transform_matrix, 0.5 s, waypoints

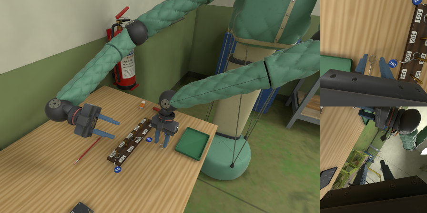R 868 -451 203, -14 97 -20, -69 5 72, 39. L 721 -329 32, 26 -4 -97, -15 -99 0, 35. Camera 1191 -146 640, -72 -30 -62, -40 92 2
right matrix: -0.708 -0.693 -0.137 0.868 -0.234 0.048 0.971 -0.451 -0.666 0.719 -0.196 0.203; gripper: 0.039
left matrix: 0.954 -0.153 0.258 0.721 -0.148 -0.988 -0.042 -0.329 0.261 0.002 -0.965 0.032; gripper: 0.035

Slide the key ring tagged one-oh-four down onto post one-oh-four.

right matrix: -0.704 -0.696 -0.137 0.868 -0.231 0.042 0.972 -0.451 -0.671 0.716 -0.190 0.203
left matrix: 0.958 -0.144 0.249 0.722 -0.138 -0.990 -0.040 -0.330 0.252 0.004 -0.968 0.012
